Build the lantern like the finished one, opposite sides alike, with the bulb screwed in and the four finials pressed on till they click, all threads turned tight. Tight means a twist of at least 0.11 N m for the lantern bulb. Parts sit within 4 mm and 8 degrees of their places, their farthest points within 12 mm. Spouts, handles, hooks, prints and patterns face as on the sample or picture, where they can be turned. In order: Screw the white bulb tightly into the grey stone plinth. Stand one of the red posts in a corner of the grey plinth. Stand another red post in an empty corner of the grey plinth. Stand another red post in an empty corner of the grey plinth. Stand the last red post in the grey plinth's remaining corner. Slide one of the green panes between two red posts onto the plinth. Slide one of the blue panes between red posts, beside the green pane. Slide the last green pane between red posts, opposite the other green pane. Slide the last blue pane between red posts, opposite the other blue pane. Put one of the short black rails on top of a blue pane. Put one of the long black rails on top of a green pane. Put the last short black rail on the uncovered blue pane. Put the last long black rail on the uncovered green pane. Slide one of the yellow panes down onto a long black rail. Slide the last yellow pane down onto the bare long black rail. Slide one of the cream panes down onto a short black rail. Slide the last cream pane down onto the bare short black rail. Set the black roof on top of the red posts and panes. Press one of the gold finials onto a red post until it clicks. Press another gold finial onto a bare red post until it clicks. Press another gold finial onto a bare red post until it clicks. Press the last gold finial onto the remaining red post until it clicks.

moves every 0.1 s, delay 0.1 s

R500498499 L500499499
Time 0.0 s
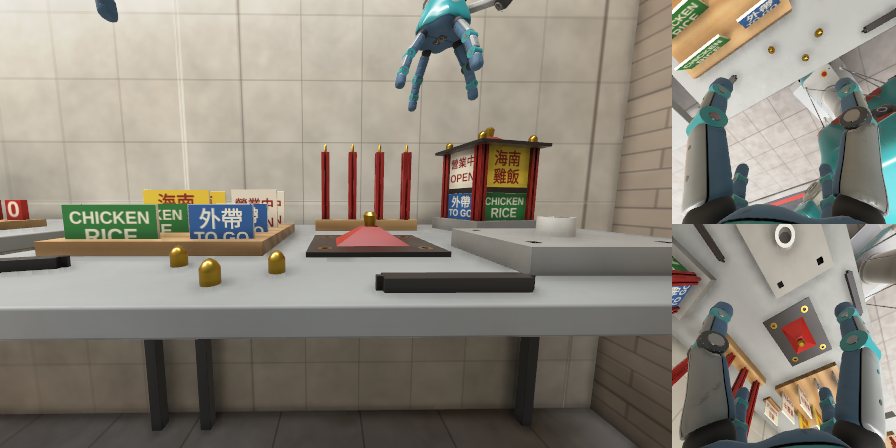C506 R543453350501600500404501472126t500427623i572500623m500572623r428500623e589420298 L446451295500600501596500528126t500573623i573500623m500427623r427500623e397417245 E484506

R500497499 L500497499
R501493498e502498501 L501493498e498500504
R501488498e503495502 L501488498e496498507
R501483498501500500500e502490501 L501484498501500500500e497494506
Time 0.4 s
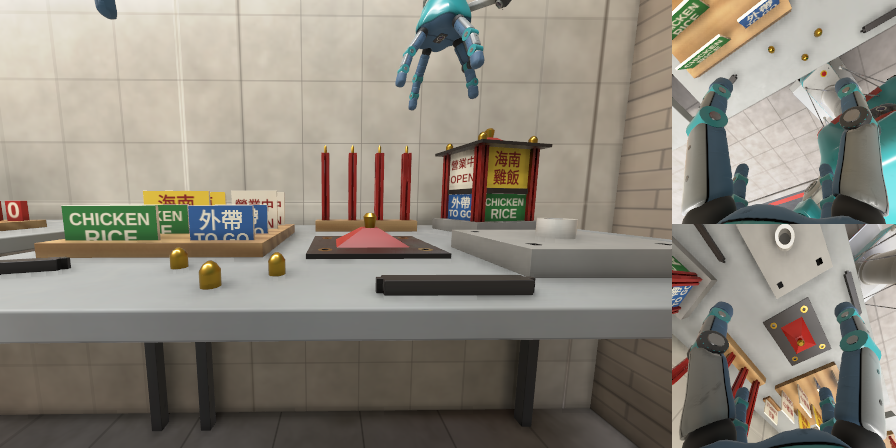C506 R543453350500600500404500472126t500427623i572500623m500572623r428500623e589421298 L446451295500600501596499528126t500573623i573500623m500427623r427500623e396418247 E484506

R500480498e500486500 L500480498e498490504
R500476498e499483500 L500476499e500487504
R500473499e498482500 L501473499e502485504
R501473500e497482500 L501473499e502484503
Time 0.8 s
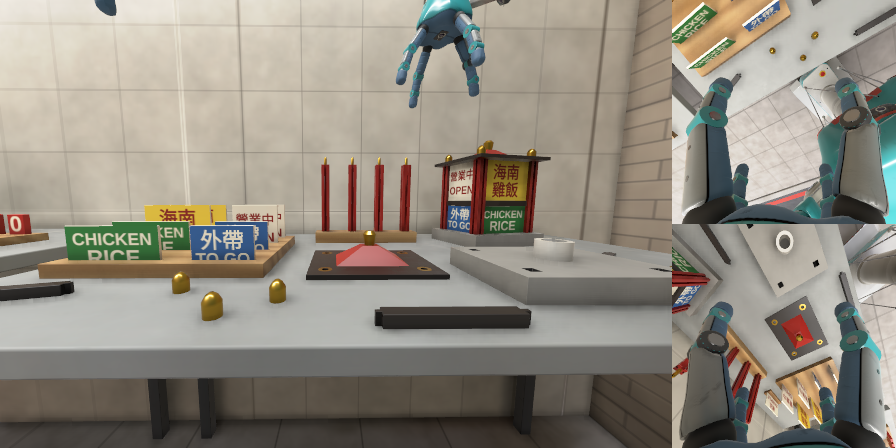C506 R543452350501600501404501472126t500427623i572500623m500572623r428500623e588422299 L446450295500600501596499528126t500573623i573500623m500427623r427500623e396422248 E484506

R500475499e497481499 L500475499e502483502
R500477499e498481499 L500477499e501483501
R500477499e499481499 L500478499e501483500
R501477499e499481499 L501478499e501482500
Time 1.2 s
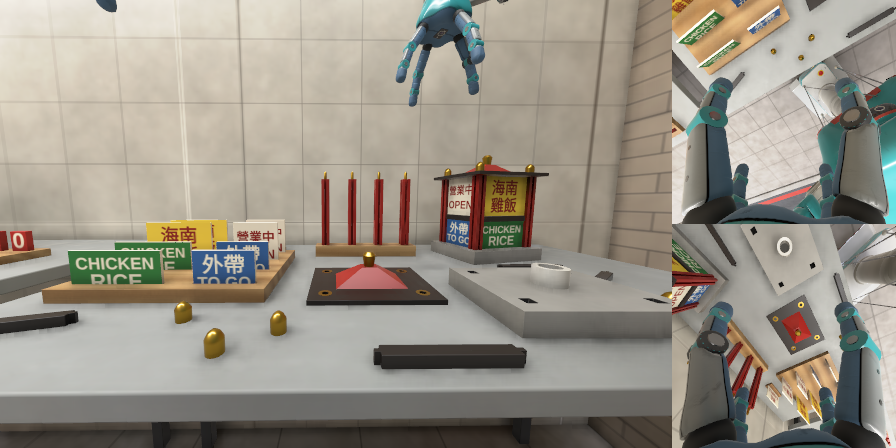C506 R543451350501600500404501472126t500427623i572500623m500572623r428500623e587424299 L446449295500600501596499529126t500573623i573500623m500427623r427500623e397424249 E484506

R500477499e499480499 L501477499e502482500
R500477499e498480499 L500477499e502482500
R500478500e499481499 L500478500e501482500
R500478500e499480499 L500478500e501482500
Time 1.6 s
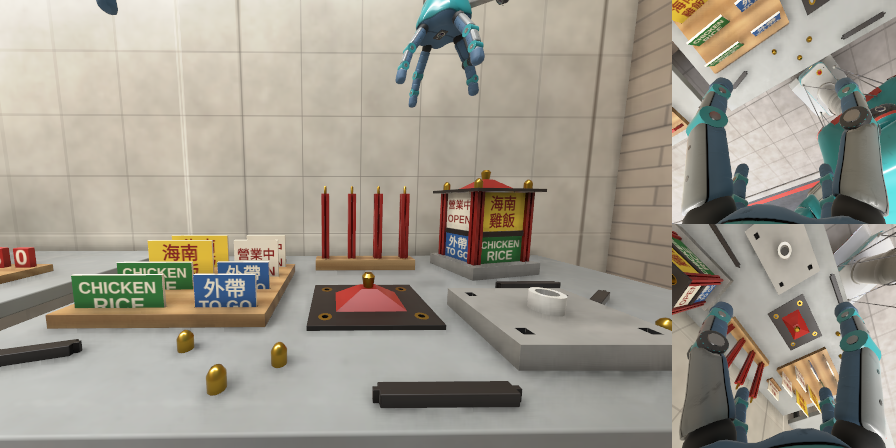C506 R543452350501600500404501472126t500427623i572500623m500572623r428500623e586425299 L446450295500600501596499529126t500573623i573500623m500427623r427500623e397426249 E484506

R500477499e499480499 L500477499e501481500
R500477499e498480499 L500476499e502482500
R500478499e499481499 L500478499e501483501
R500478500e499481499 L501479499e501482501
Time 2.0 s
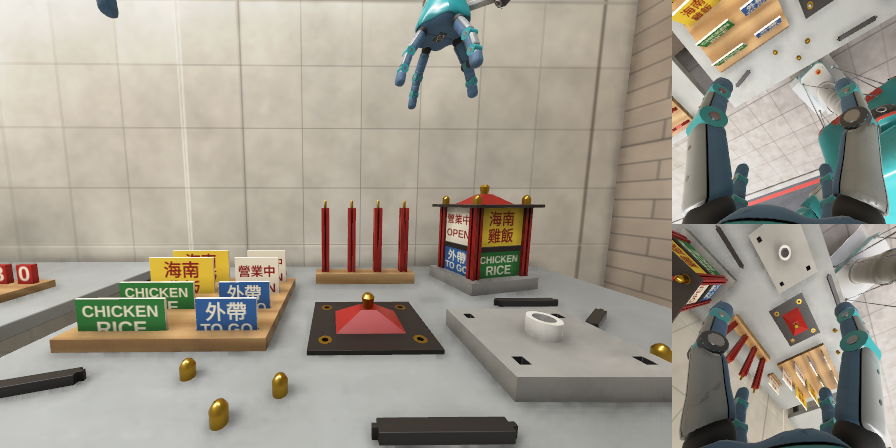C506 R542453351501600500404501472126t500427623i572500623m500572623r428500623e585426298 L446450295500600501596499529126t500573623i573500623m500427623r427500623e398427250 E484506

R500478499e499481500 L501478499e501482500
R501478499e499481500 L500478499e501482501
R501477499e499481500 L500477500e501482501
R500477500e498481500 L500477500e502482501
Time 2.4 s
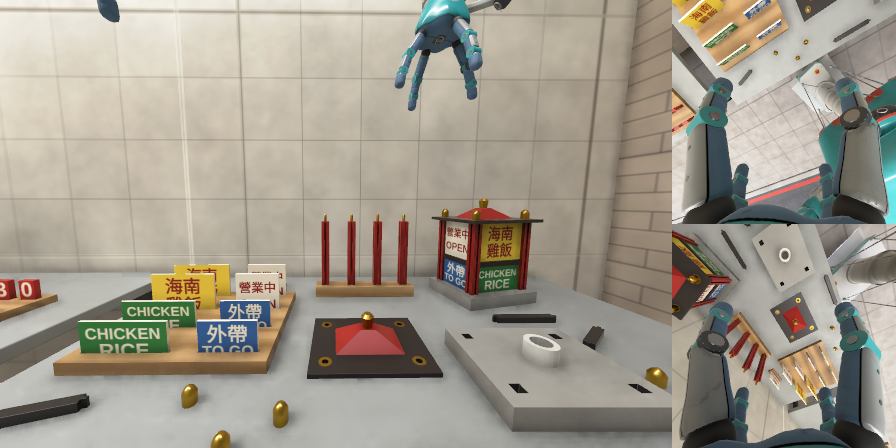C506 R543453351501600500404501472126t500427623i572500623m500572623r428500623e584428299 L446451295500600501596499529126t500573623i573500623m500427623r427500623e398430250 E484506

R500479500e499482500 L500479499e501483501
R500480499e499482500 L500479499e501484502
R500479499e499482500 L501479500e501484502
R500480499e499483501 L501480500e501484502
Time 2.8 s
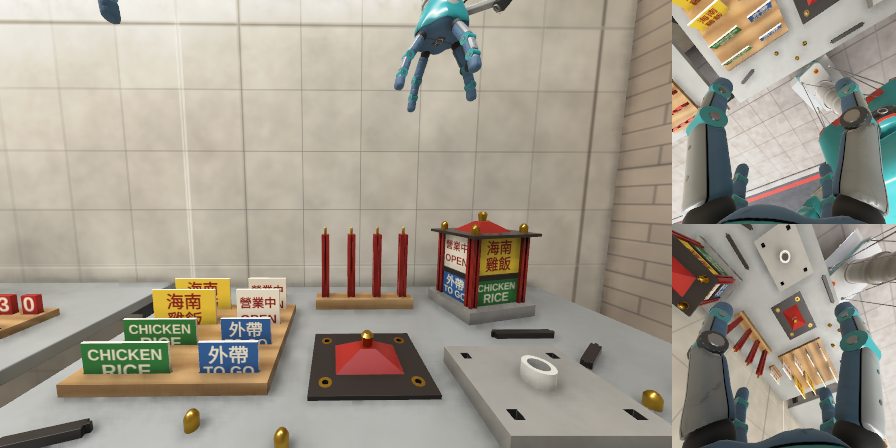C506 R542454351501600500404501472126t500427623i572500623m500572623r428500623e584429299 L446451296500600501596499529126t500573623i573500623m500427623r427500623e399432251 E484506

R500481500e500484502 L500481499e500485502
R500484500e502484502 L500484499e498487503
R500488499e503488502 L500488499e498490503
R501493499e502495502 L500492499e499496503
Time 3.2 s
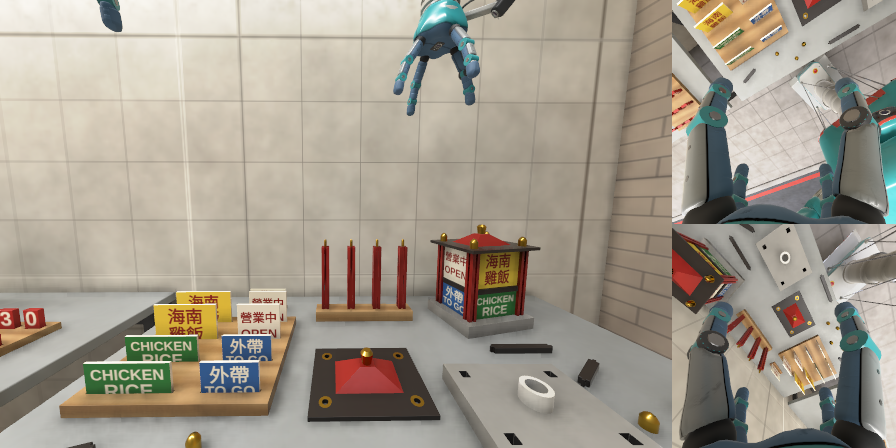C506 R542456352501600500404501471126t500427623i572500623m500572623r428500623e584431300 L446454296500600501596499529126t500573623i573500623m500427623r427500623e398434252 E484506

R501497499499500500500
hold
R500497499 L500498499
hold
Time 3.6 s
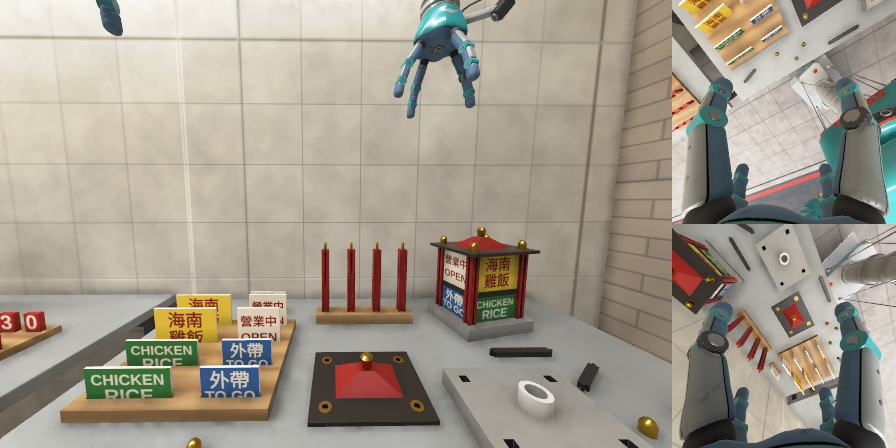C506 R542456352501600499404501472126t500427623i572500623m500572623r428500623e584431300 L446454296500600501596499529126t500573623i573500623m500427623r427500623e398434253 E484506

hold
E495506
E474527
E443558
E415586
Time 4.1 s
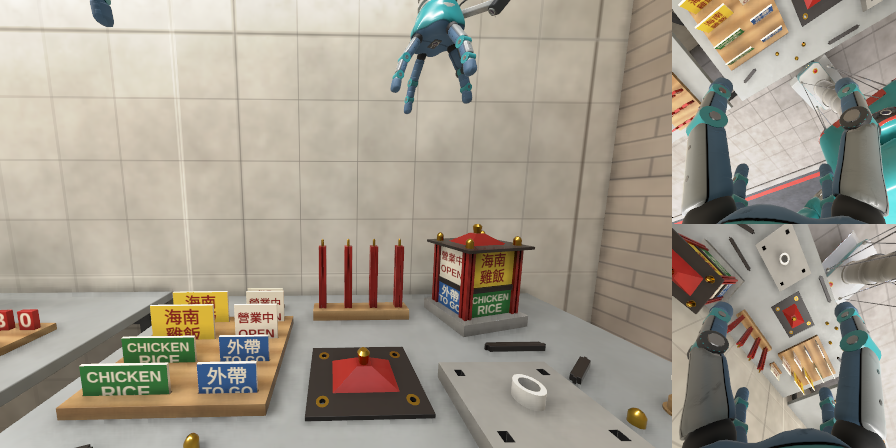C508 R539455353501600499405501469126t500427623i572500623m500572623r428500623e581431302 L444453295500600501595499531126t500573623i573500623m500427623r427500623e398434250 E482507

E403598
E413589
E442560
hold
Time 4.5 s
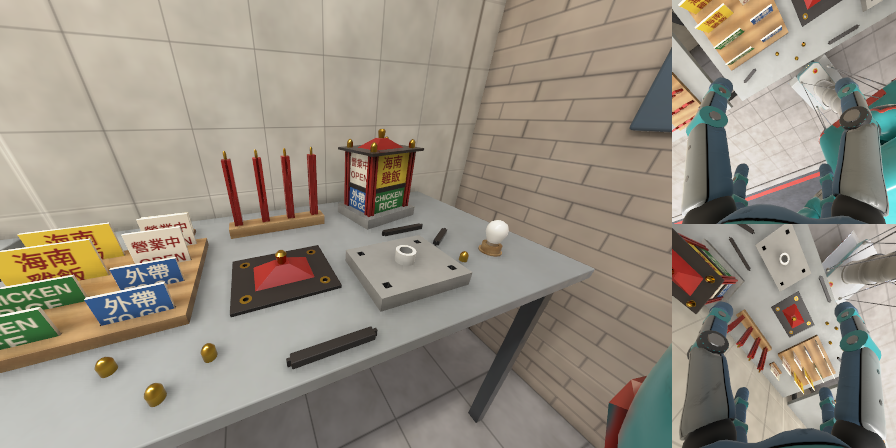C531 R486446358501600500425501434126t500427623i572500623m500572623r428500623e545421328 L422444267500600501575499566126t500573623i573500623m500427623r427500623e397424208 E459531

hold
hold
hold
hold
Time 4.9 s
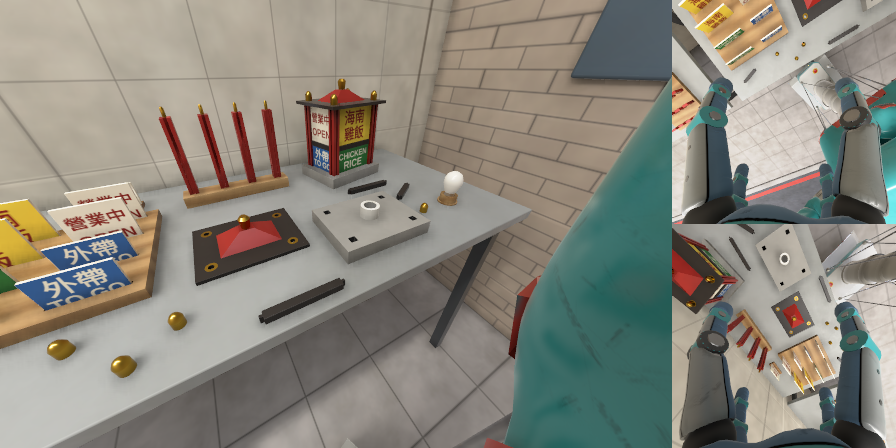C535 R478444357501600500429501429126t500427623i572500623m500572623r428500623e539420332 L419442262500600501570499571126t500573623i573500623m500427623r427500623e399423202 E455535

hold
R506504501t500503500i497500500m500497500r503500500
R513510503t500512500i489500500m500489500r511500500e519499503
R521517505500499501500i488500500m500488500r512500500e528501506
R524520506500496501500t500510499i489500499m500489499r511500499
